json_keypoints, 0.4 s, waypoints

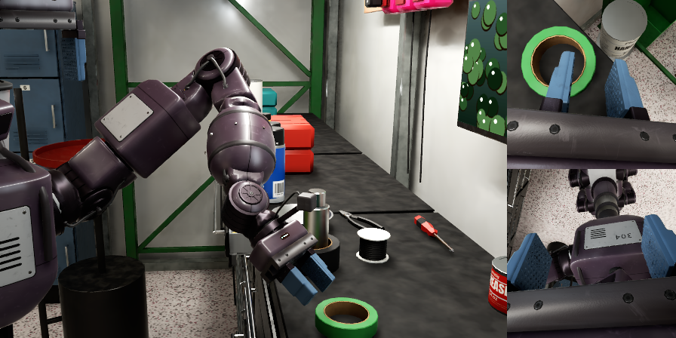R 388 29 412, 0 0 -100, 0 -100 0, 94. L 568 358 76, 81 8 -58, -1 -99 -16, 34. Camera 1014 -235 451, -68 69 -24, 72 70 0
{"right": {"points": [387.7, 28.5, 532.2, 387.6, 85.5, 412.2, 387.7, -28.5, 412.1]}, "left": {"points": [470.9, 348.0, 146.3, 567.6, 331.4, 72.1, 568.1, 384.9, 80.7]}}

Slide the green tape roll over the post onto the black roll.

{"right": {"points": [387.7, 28.4, 532.1, 387.6, 85.5, 412.2, 387.7, -28.5, 412.1]}, "left": {"points": [495.0, 349.3, 125.3, 591.7, 335.7, 51.5, 592.3, 383.2, 59.2]}}
